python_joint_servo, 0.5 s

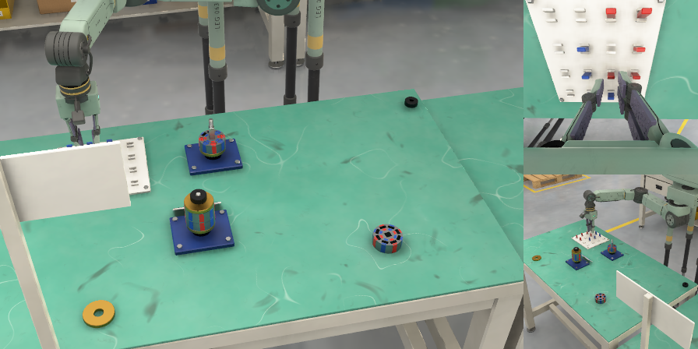R joints 101 95 -85 83 -85 96 -17, 518 -500 60, -1 1 -100, -2 -100 -1, 23. Torso joints 619. Base. Camera 1831 -388 1088, -73 16 -67, 21 98 0
arm.servo_j([1.771, 1.653, -1.486, 1.451, -1.492, 1.673, -0.296])
arm.gripper.move(0.023)
torso.move(0.619)
base.move(0.000, 0.000, 0.000)

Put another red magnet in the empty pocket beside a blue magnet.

arm.servo_j([1.779, 1.631, -1.507, 1.469, -1.517, 1.642, -0.290])
